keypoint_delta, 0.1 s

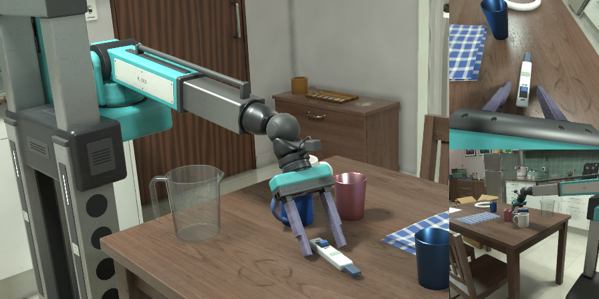R 159 593 1178, 22 81 -55, -93 0 -37, 70. Camera 610, -2 30 95, 100 8 0

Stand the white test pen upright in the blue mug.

R500500500466501486533500513
